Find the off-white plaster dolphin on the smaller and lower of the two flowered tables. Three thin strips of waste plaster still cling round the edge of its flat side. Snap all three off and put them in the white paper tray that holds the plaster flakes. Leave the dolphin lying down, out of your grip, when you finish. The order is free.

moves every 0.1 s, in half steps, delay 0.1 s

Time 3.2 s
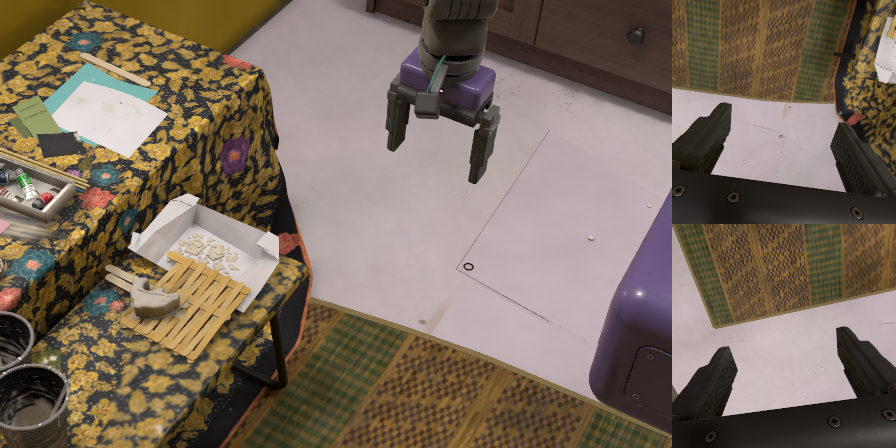C543 R648721467500600500413500549094e662600428 L541711501500600500413500550094e547583472

hold
R500504500 L500504500
R500512500e500512500 L500512500e500512500
R500524500e500524500 L500524500e500524500
R500536500e500536500 L500536500e500536500
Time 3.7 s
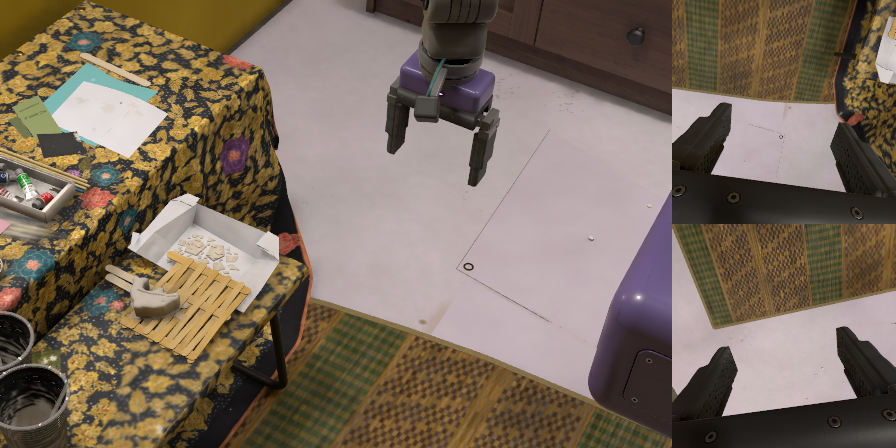C543 R648724467500600500413500549094e662603427 L541713501500600500413500550094e547586472

R500544500e498546498 L500546500e500546500
R500548500e498550496 L500550500e500550498
R500544500e500546498 L500544500e500544500
R500540500e500542500 L500538500e500538500
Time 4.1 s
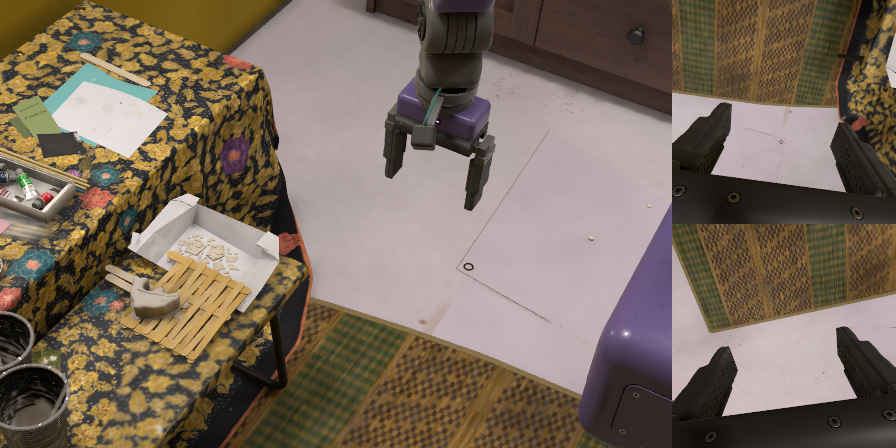C543 R648733467500600500413500549094e661611427 L541722501500600500413500550094e547594471

R500538500e500536502 L500536500e500536500
R500542500e500542500 L500542500e500542500
R500542500e500542500 L500542500e500542500
R500542500e500542500 L498540500e500540500
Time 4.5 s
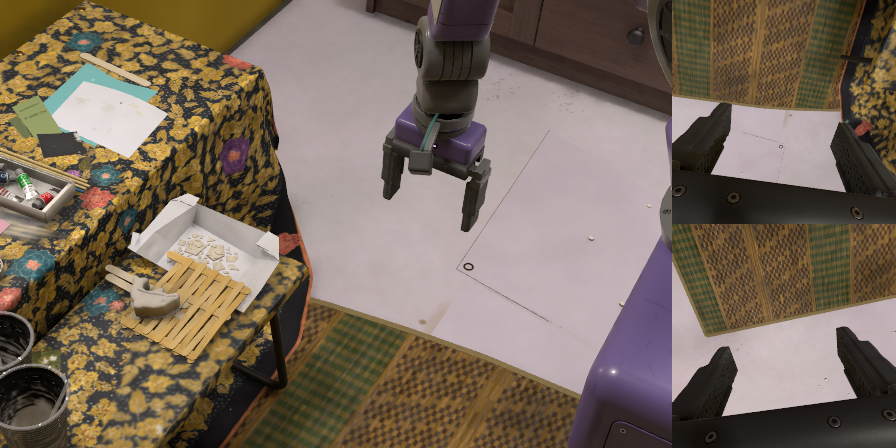C543 R648742466500600500413500549094e661620427 L542731501500600500413500550094e547603471

R500540502e500540500 L500540500e500540500
R500542500e500542500 L500542500e500542500
R500542500e500540500 L500542500e500542500
R500544500e500542500 L500544500e500544500
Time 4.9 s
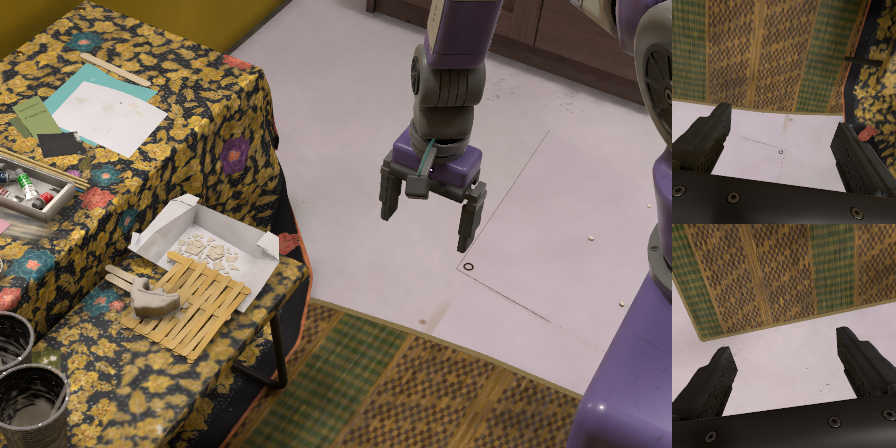C543 R648751467500600500413500549094e661629427 L541740501500600500413500550094e547612471

R500542500e500542500 L500542500e500542500
R500540500e500540500 L500540500e500540500
R500538500e500538500 L500538500e500538500
R500538500e500538502 L500538500e500538500
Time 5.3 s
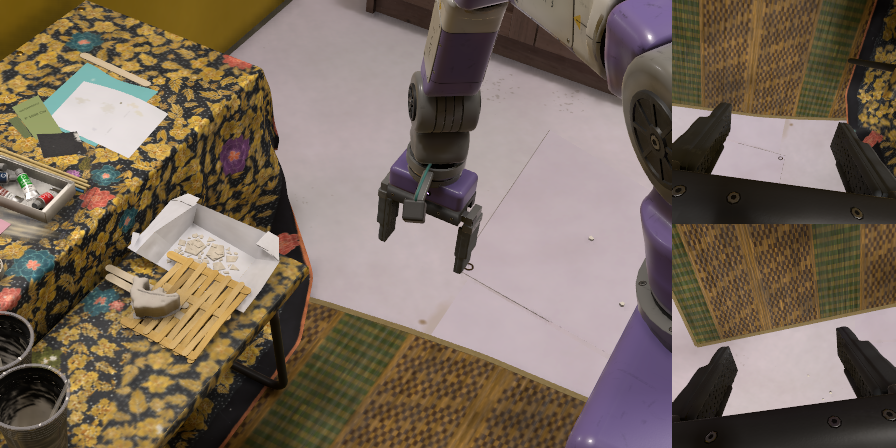C543 R648760467500600500413500549094e661638427 L541749501500600500413500550094e547621471

R500532500e502530504 L500532500e500532502
R500522500e503520506 L500522500e500522502
hold
hold
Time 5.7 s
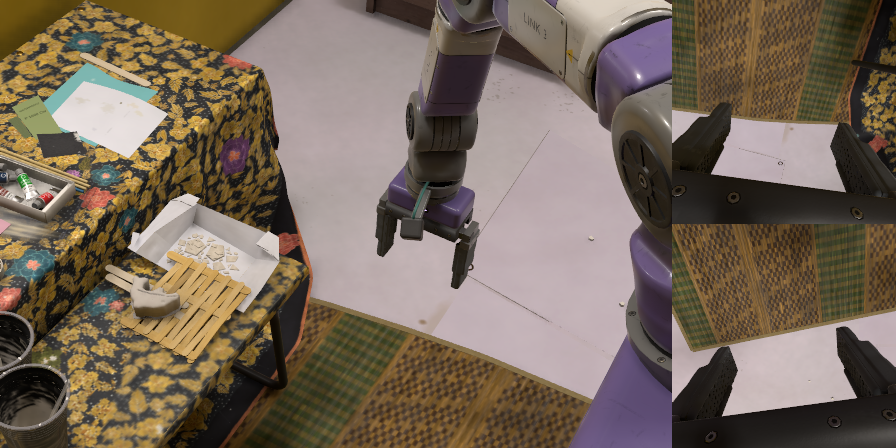C543 R648766467500600500413500549094e662644427 L541755501500600500413500550094e547627472

hold
hold
hold
R500502500 L500502500500546500460
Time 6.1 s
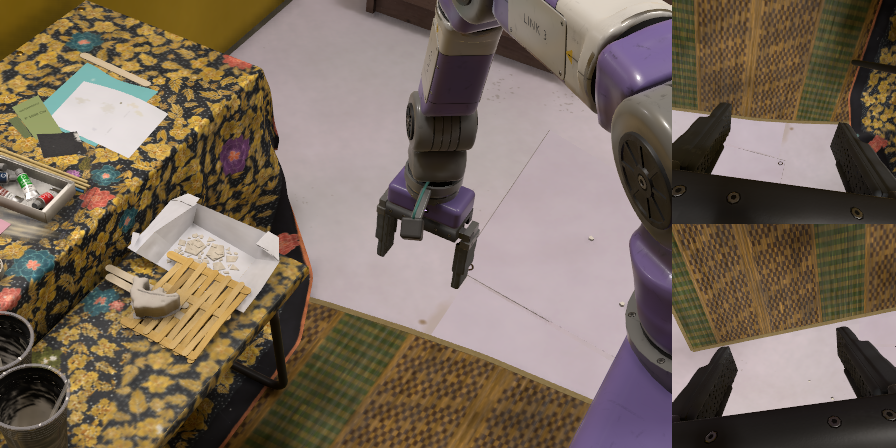C543 R648765467500600500413500549094e662644428 L541755501500600500413500550094e547627472

L500502500500592500460
L498500500500612500460
L492500499500606502465
L456500489501574512500
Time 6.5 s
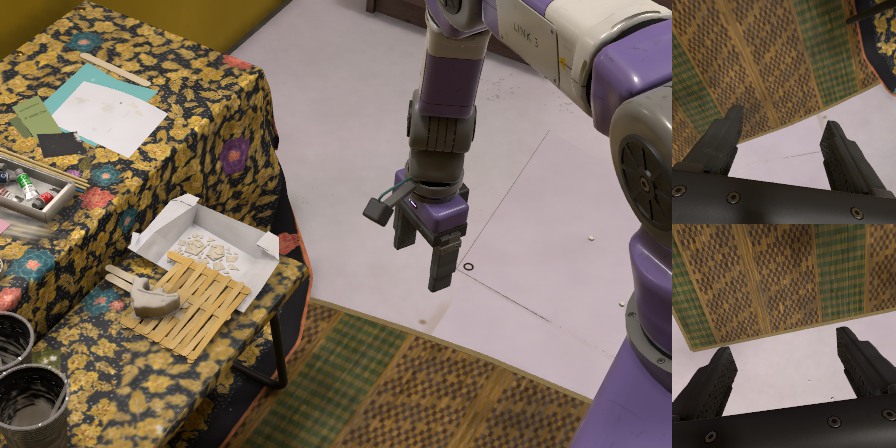C543 R648766467500600500413500549094e662644427 L541755501499600500469500595058e542628470

L417498480505540524500
L394496475507522527500
L392498475508518529500
L392500475506518530500
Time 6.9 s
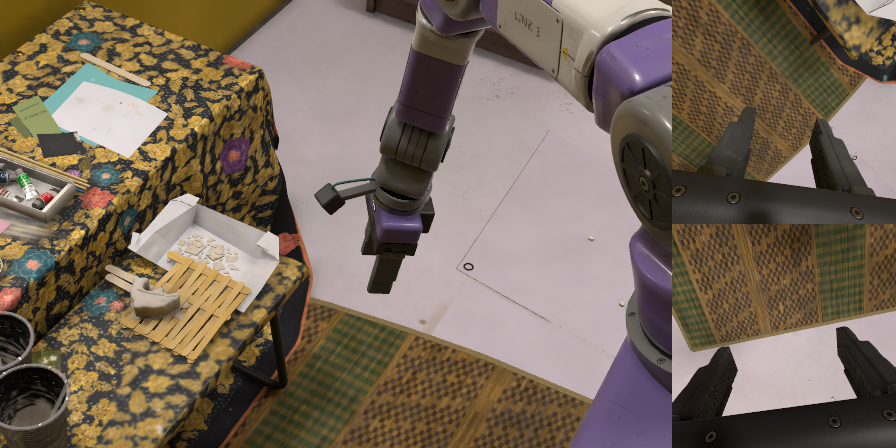C543 R648766467500600500413500549094e662644427 L523754497484599505490493599052e543626470

L395500479508520529500
L393500479508520529500
L393500481508520529500
L393500483508520531500
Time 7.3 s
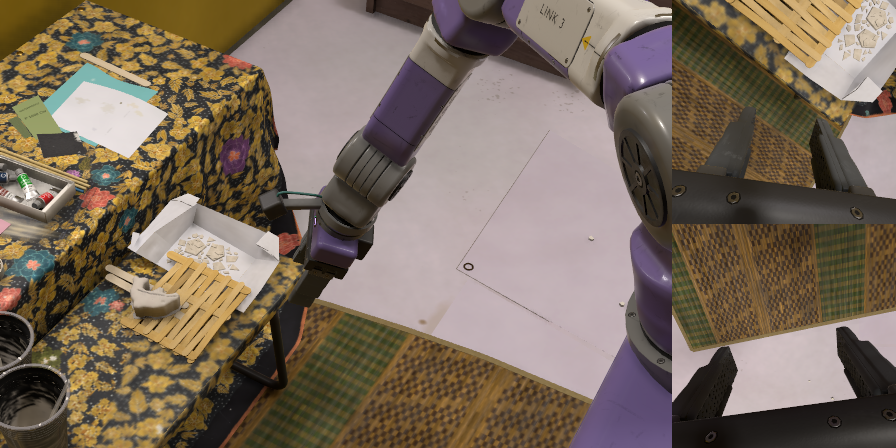C543 R648766467500600500413500549094e662644427 L501754492465593514507488599052e551631472

L393502485508520531500
L394506487508520531500
L394512491510518529500
L407520499510520529500
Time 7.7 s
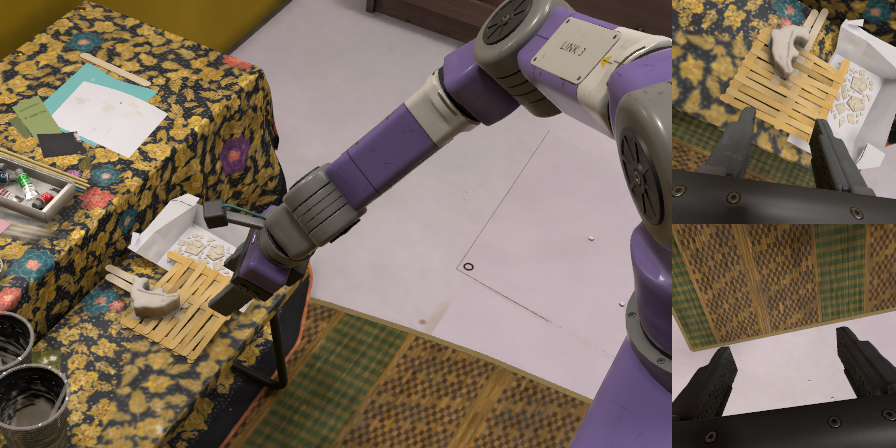C543 R648766467500600500413500549094e662644427 L478755488449582524525487596052e557648468

L426524503508518529500
L462520505504512518500
hold
L498502500502500502500
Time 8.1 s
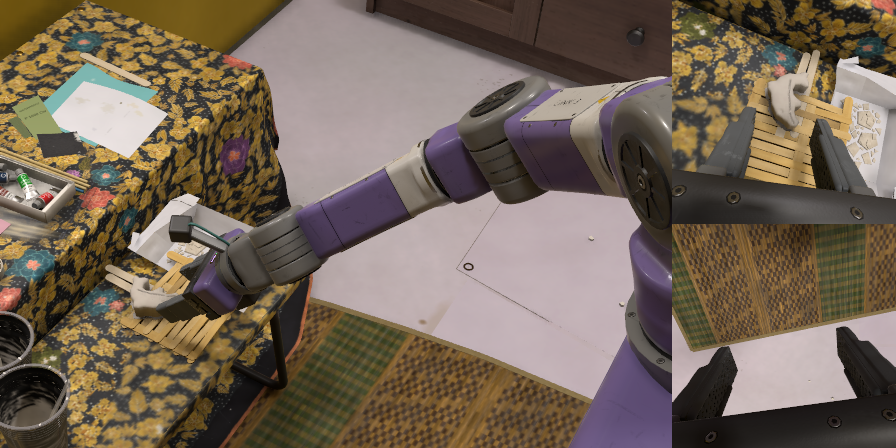C543 R648766467500600500413500549094e662644427 L465759489440573534537488592052e554666457

L500502498
hold
L498502500500498500500
L489516507500492498500
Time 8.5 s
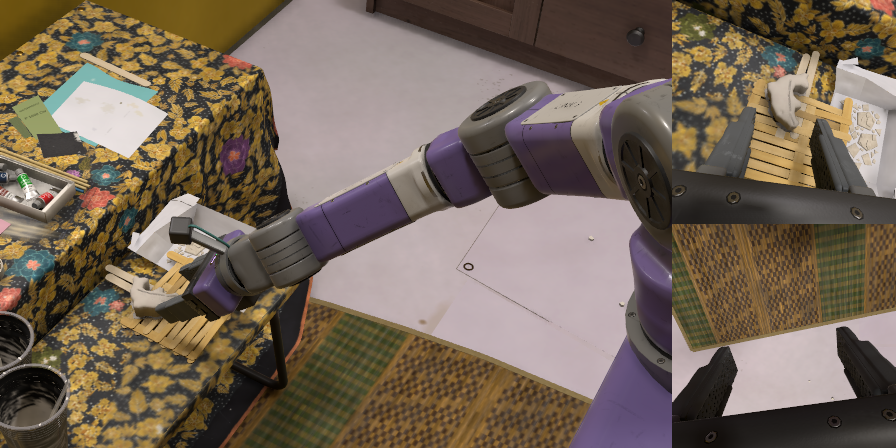C543 R648766467500600500413500549094e662644427 L465759489440572534537488592052e555667456

L478528515498486496500
L472530516
L473528513500496500494
L483524508
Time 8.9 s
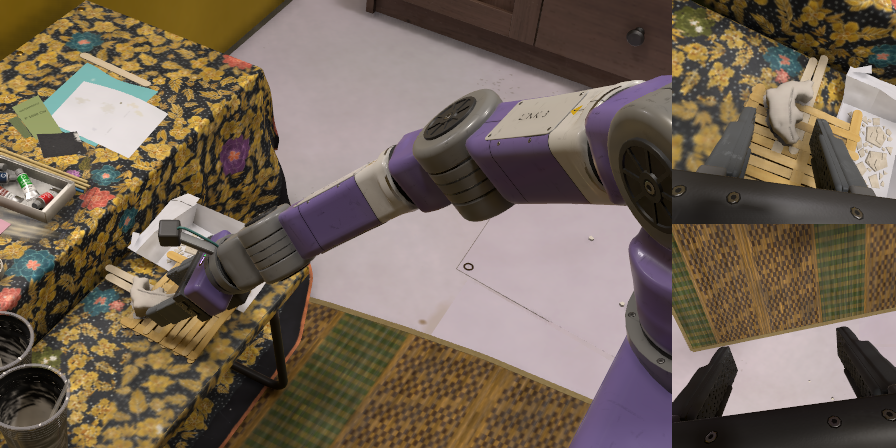C543 R648766467500600500413500549094e662644427 L460764492439574529530488595052e544667452

L489514507e456516457
L493504505e477508477
Le491502493
hold
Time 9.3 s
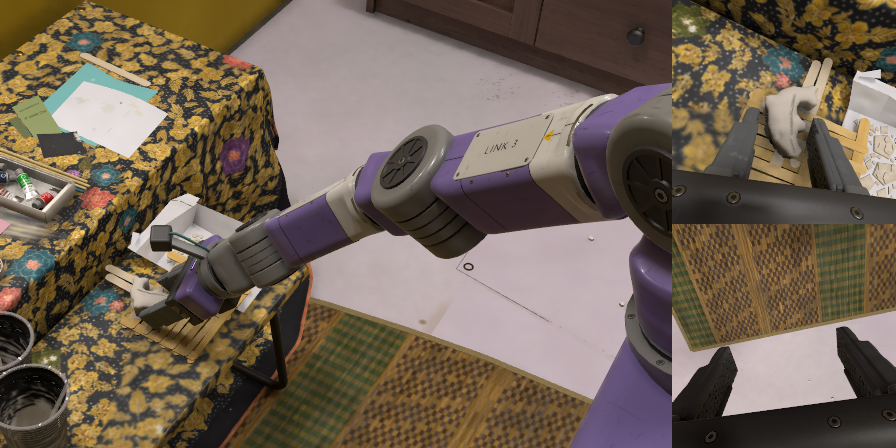C543 R648766467500600500413500549094e662644428 L458767493439574529530488595046e534670443

hold
hold
hold
L502500500500500500495
hold
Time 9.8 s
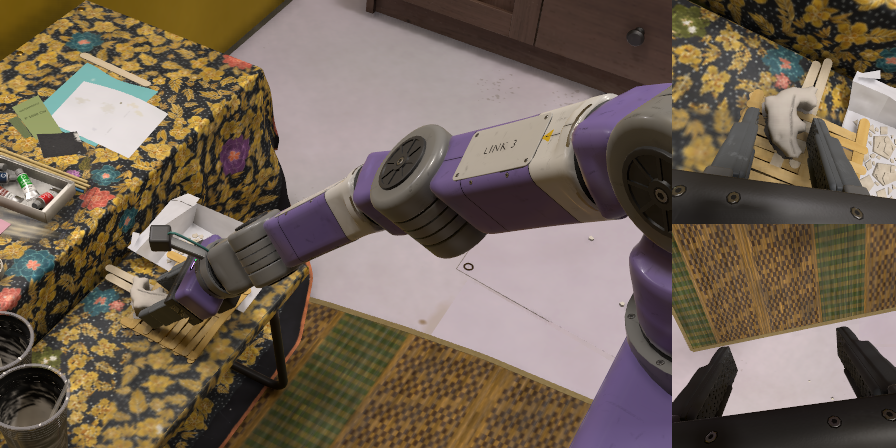C543 R648766467500600500413500549094e662644428 L458767493439574529530488595046e534670443

hold
hold
L498500500500500500495
hold
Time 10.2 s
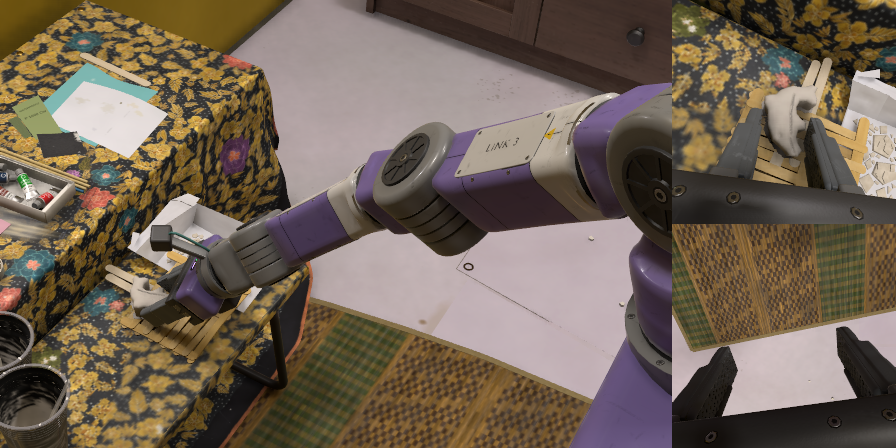C543 R648766467500600500413500549094e662644428 L458767493439574529530488595036e535670443

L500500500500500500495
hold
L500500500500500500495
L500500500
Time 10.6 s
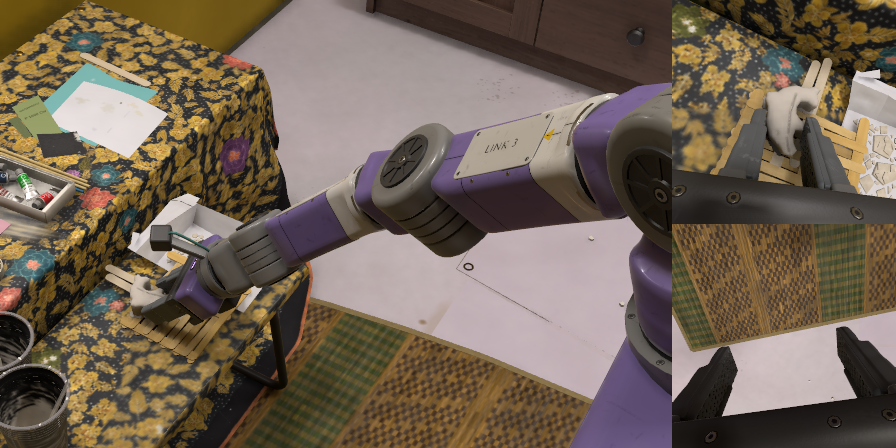C543 R648766467500600500413500549094e662644428 L458767493439574529530488595034e535670443

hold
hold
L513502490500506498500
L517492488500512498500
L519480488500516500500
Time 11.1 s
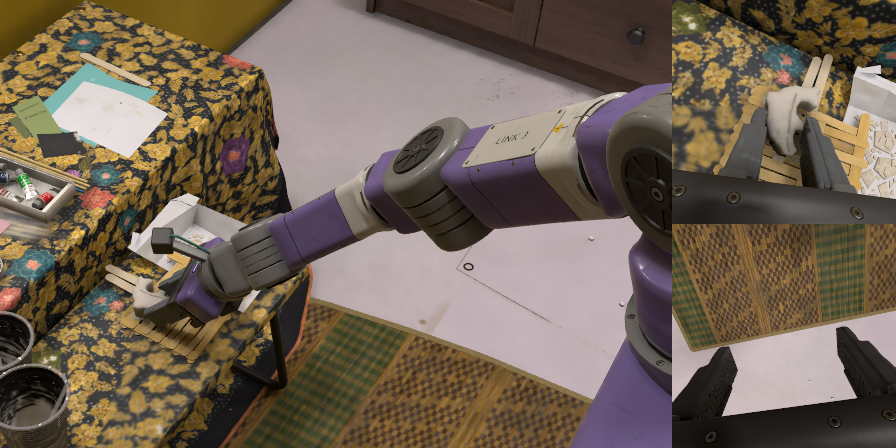C543 R648766467500600500413500549094e662644428 L460767491441574531534488593033e541670448

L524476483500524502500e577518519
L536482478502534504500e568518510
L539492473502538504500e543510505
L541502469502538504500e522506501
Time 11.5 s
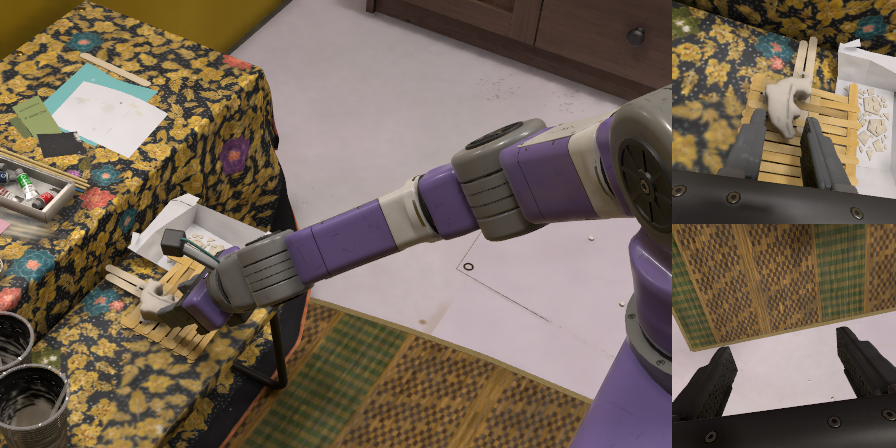C543 R648766467500600500413500549094e662644428 L466763488447573543551487585034e553673451

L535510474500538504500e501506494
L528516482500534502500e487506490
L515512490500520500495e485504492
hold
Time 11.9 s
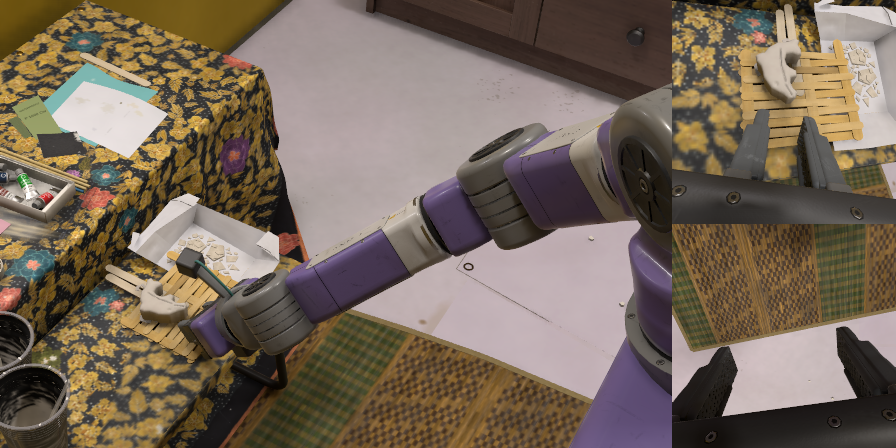C543 R648766467500600500413500549094e662644428 L472765483457572555571488570029e555674450

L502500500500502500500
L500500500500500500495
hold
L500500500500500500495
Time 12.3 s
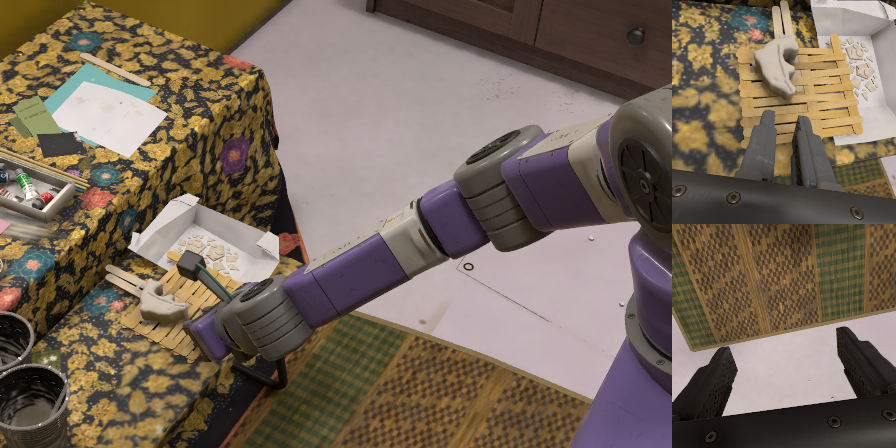C543 R648766467500600500413500549094e662644428 L473765483458572556572488569019e554674449

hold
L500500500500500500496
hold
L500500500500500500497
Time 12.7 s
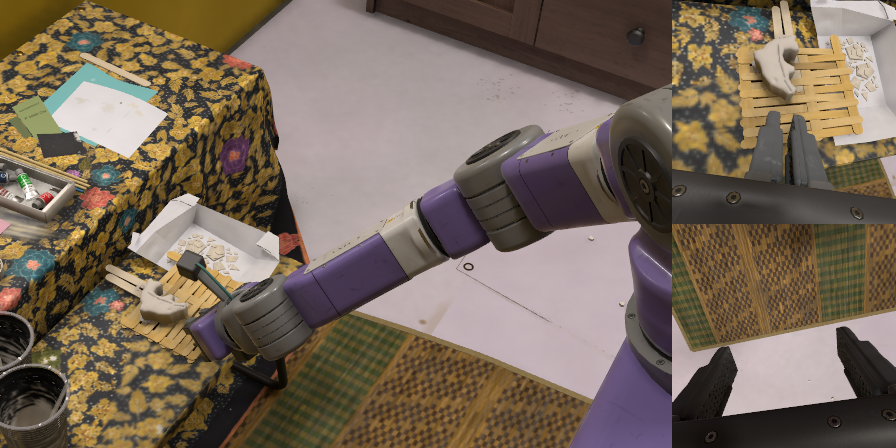C543 R648766467500600500413500549094e662644428 L473765483458572556572488568010e554674449

hold
L498498500500496500540
L495490505500486502540e504484520
L491482511500476504540e506468534
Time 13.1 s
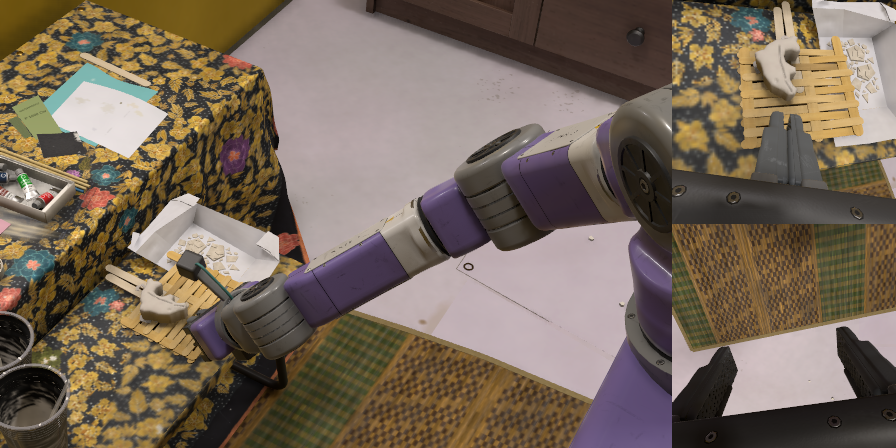C543 R648766467500600500413500549094e662644428 L472765483457571555570489570004e554674450

L488482514500470504540e502464534
L486486514500468504528e497466529
L482490514502468504500e493472521
L482494514502468504500e492482513
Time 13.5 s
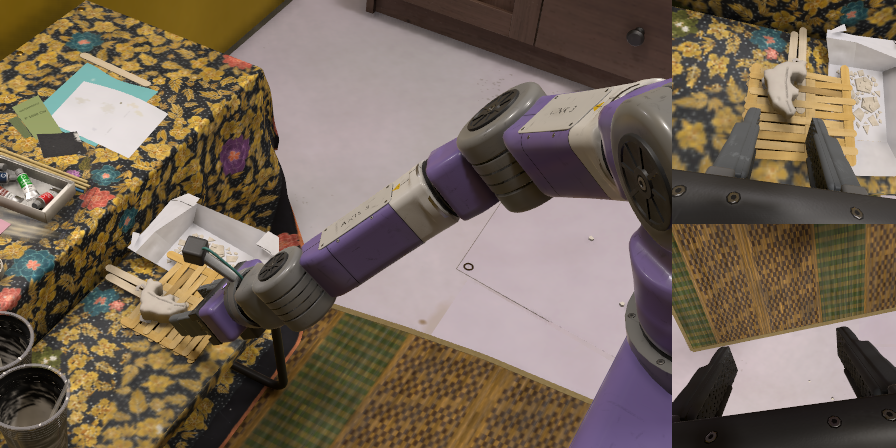C543 R648766467500600500413500549094e662644428 L469761486444569545554490584044e555667456

L481498512500468504500
L485500510500472502500
L493502505500484500500
L498500500500494500500
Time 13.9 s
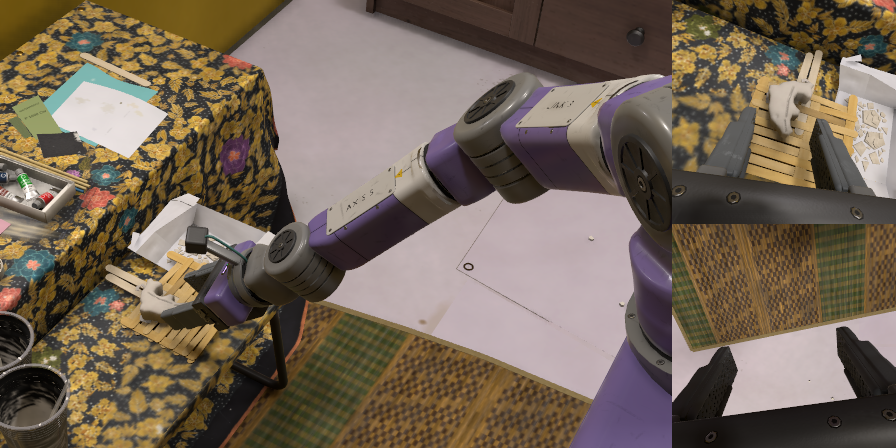C543 R648766467500600500413500549094e662644428 L466761488434568532535490593052e554666457

hold
hold
L487512506
L475522511500502502497
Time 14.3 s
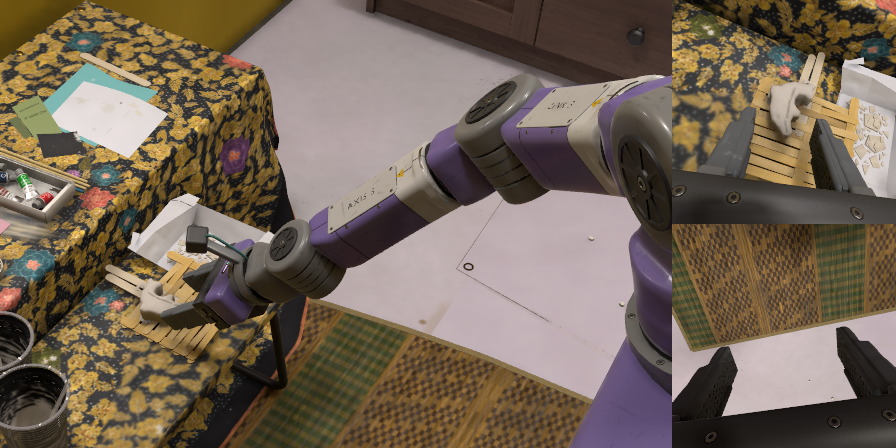C543 R648766467500600500413500549094e662644428 L466761488434568532534490593052e554666457

L473524511
L481520510
L487514508
L492512503500500500497
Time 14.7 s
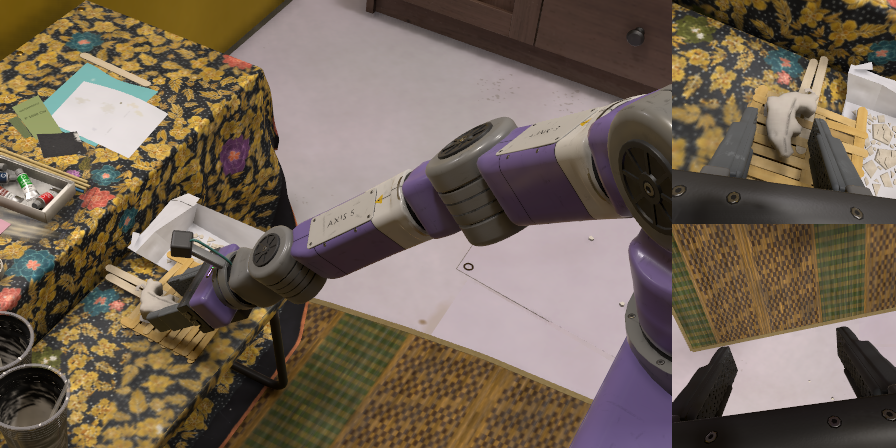C543 R648766467500600500413500549094e662644428 L460766491433567532535490593049e546673447

L496506502
L500504500500500498497
hold
L498500500500500500497
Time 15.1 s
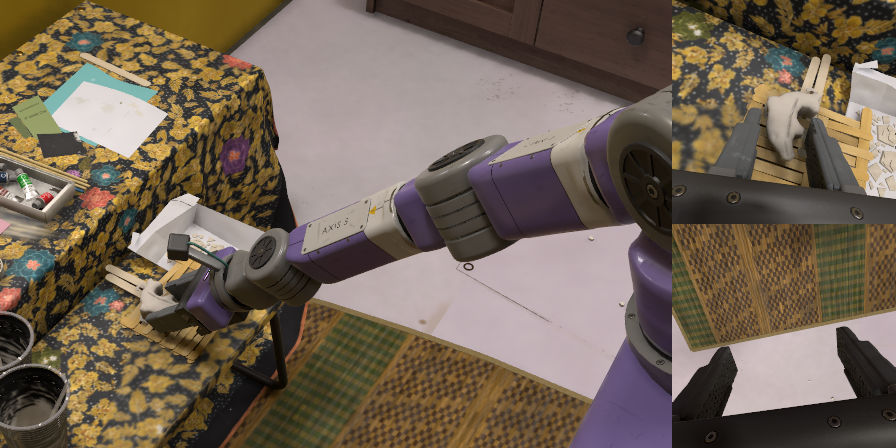C543 R648766467500600500413500549094e662644428 L460767491434568532534490593043e544674445

hold
L500500500500500500497
hold
L500498500500502500497
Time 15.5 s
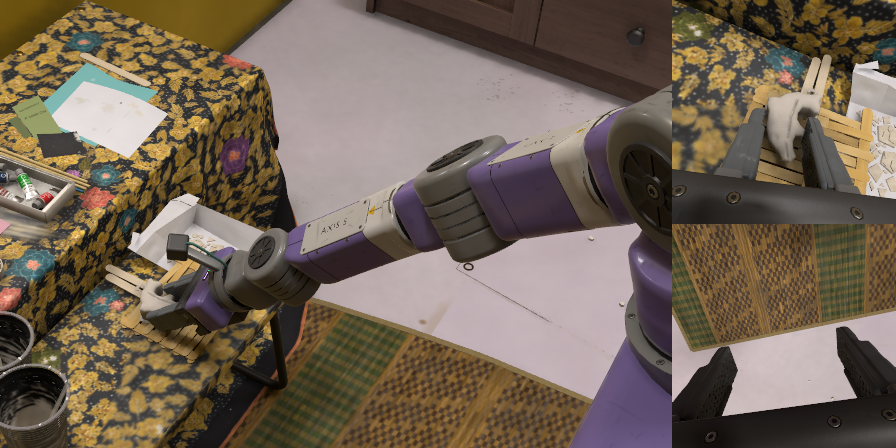C543 R648766467500600500413500549094e662644428 L460767491434568532535490593037e544674445

L500500500
L500500500500500500497
hold
L500500500500500500497
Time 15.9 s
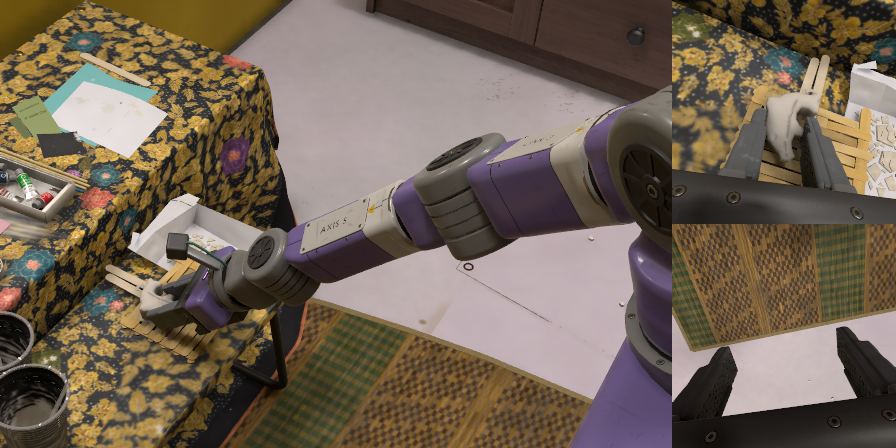C543 R648766467500600500413500549094e662644428 L460767491434568532535490593034e544674446

L500500500500500500497
L500500500500500500497
hold
L500500500500500500497
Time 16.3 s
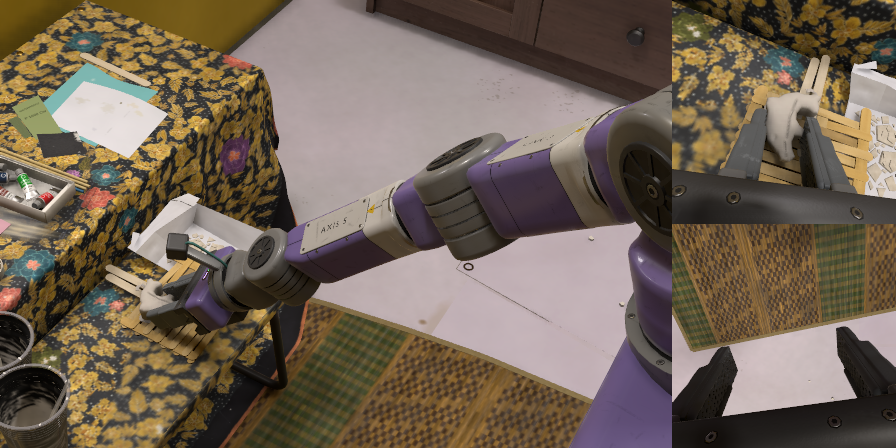C543 R648766467500600500413500549094e662644428 L460767491434568532535490593033e544674446

L500500500500500500490
L500498500500500500490
L500494500500500500490
L498488500
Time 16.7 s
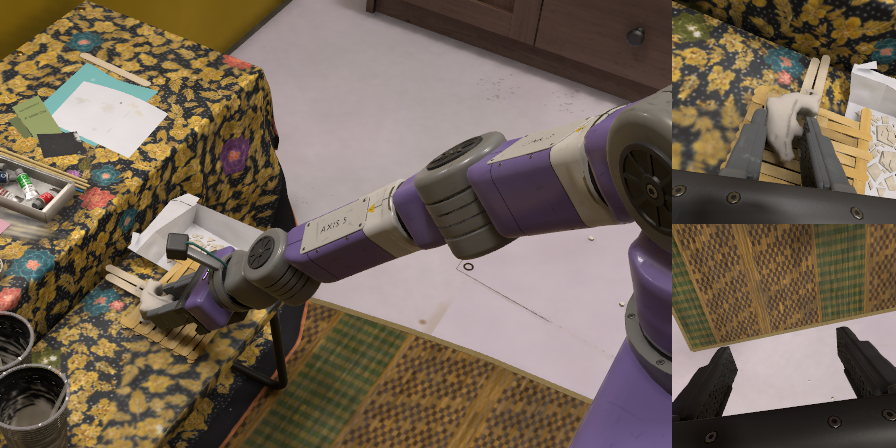C543 R648766467500600500413500549094e662644428 L460767491434568532535490593033e544673446

L500486500
L500478502
L502474504
L507470509
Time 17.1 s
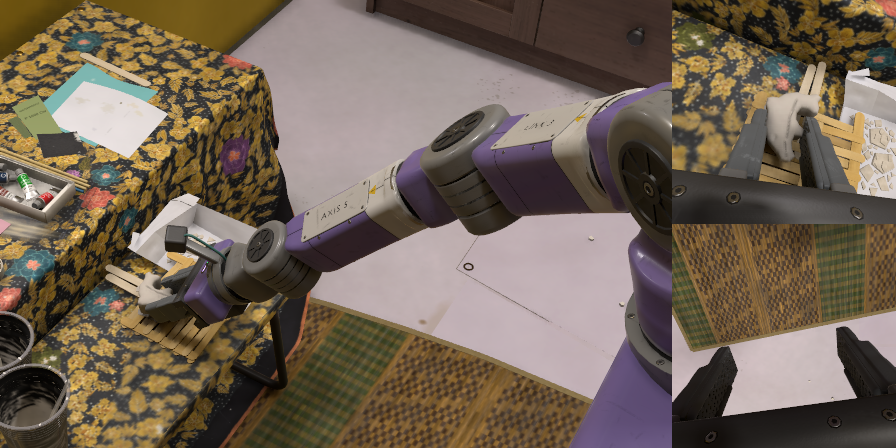C543 R648766467500600500413500549094e662644428 L460763491434568532535490593033e546670451

L509470509
L507480505
hold
hold
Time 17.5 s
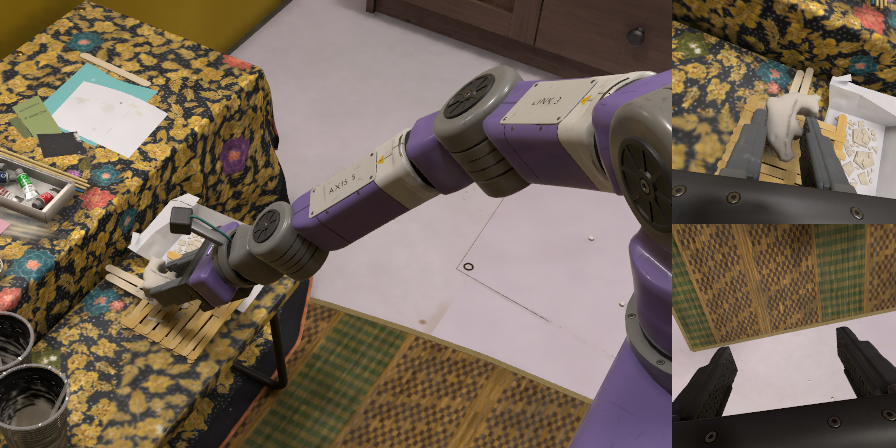C543 R648766467500600500413500549094e662644428 L461758492434568532535490593033e549663457

hold
L514498514509500489500
L530496533515500478500
L540496547519502474500
L545498551521502471500
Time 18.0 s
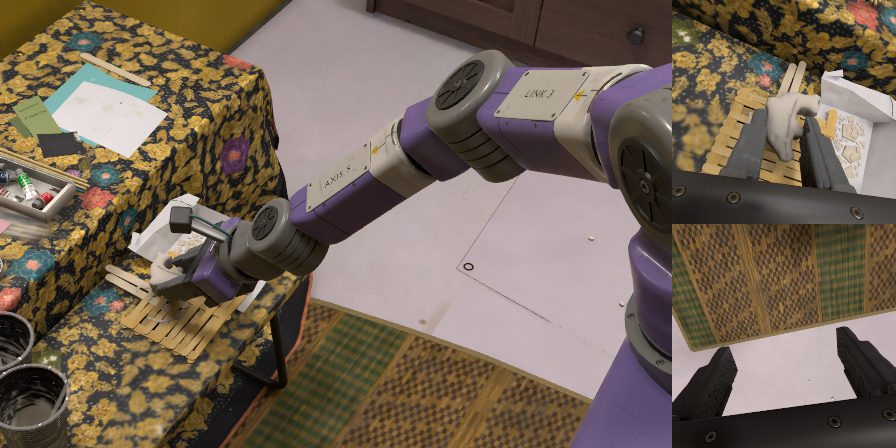C543 R648766467500600500413500549094e662644428 L464758496439571536534482592033e546659459

L549500554520502469500
L549504556520502469500
L547510553521502471500
L540514545519502474500
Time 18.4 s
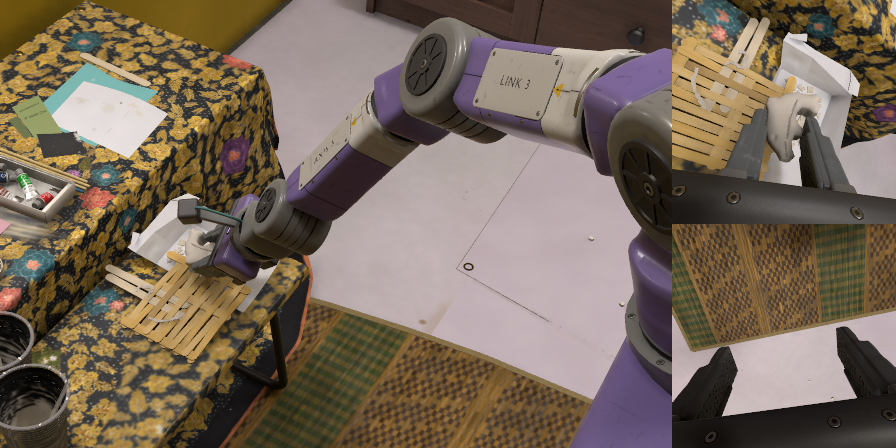C543 R648766467500600500413500549094e662644428 L474758507455576548529462588033e539652460

L531520537515502478500
L519526526512502484500
L510526513507500491500
L502522502
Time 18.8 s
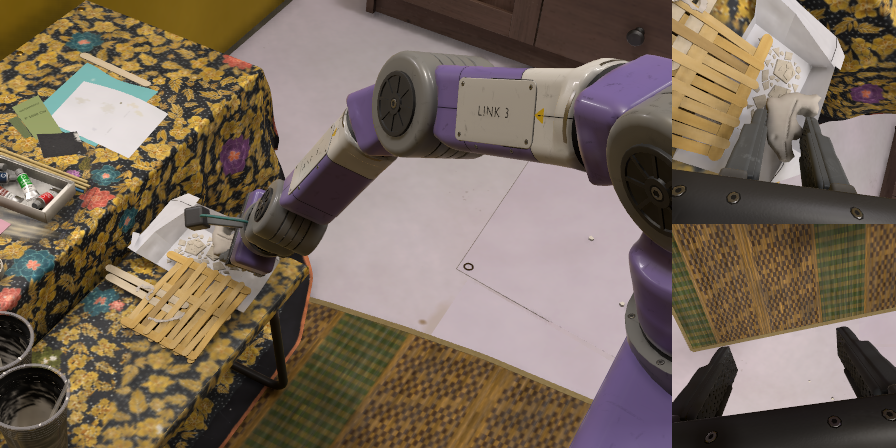C543 R648766467500600500413500549094e662644428 L481762515468576557523448582033e533656454

L500514498
L500510498
hold
L500502500
